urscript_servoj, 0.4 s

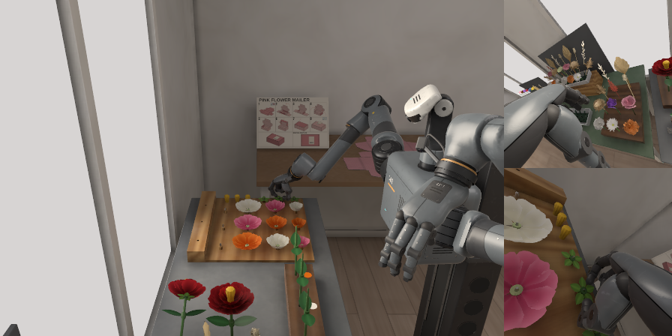R joints 70 119 -114 128 29 -45 109, 418 -520 24, 0 0 -100, 67 -74 0, 12, tips 17 27 107, 26 67 108, 6 44 71, -13 40 63. L joints 106 136 -58 103 -84 107 -155, 300 478 472, 0 0 -100, -82 -58 -1, 96, tips 17 13 122, 29 -106 123, 6 -107 125, -18 -107 121. Torso joints 584. Base. Camera 594 1067 910, -3 -91 -42, -100 4 -1
servoj([1.2166, 2.0714, -1.9929, 2.2386, 0.5108, -0.7938, 1.8950]) # right
rq_move(224) # right
set_thumb([0.017, 0.027, 0.107]) # right
set_index([0.026, 0.067, 0.108]) # right
set_middle([0.006, 0.044, 0.071]) # right
set_ring([-0.013, 0.040, 0.063]) # right
servoj([1.8576, 2.3669, -1.0097, 1.8061, -1.4734, 1.8637, -2.7016]) # left
rq_move(0) # left
set_thumb([0.017, 0.013, 0.122]) # left
set_index([0.029, -0.106, 0.123]) # left
set_middle([0.006, -0.107, 0.125]) # left
set_ring([-0.018, -0.107, 0.121]) # left
set_torso([0.584])
set_base([0.000, 0.000, 0.0000])

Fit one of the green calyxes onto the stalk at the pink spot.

servoj([1.2530, 2.1208, -1.9097, 2.3030, 0.6380, -0.8641, 1.7826]) # right
rq_move(228) # right
set_thumb([0.017, 0.028, 0.107]) # right
set_index([0.026, 0.066, 0.108]) # right
set_middle([0.006, 0.044, 0.069]) # right
set_ring([-0.013, 0.041, 0.061]) # right
servoj([1.8570, 2.3656, -1.0102, 1.8055, -1.4739, 1.8630, -2.7011]) # left
set_base([0.000, 0.000, 0.0002])
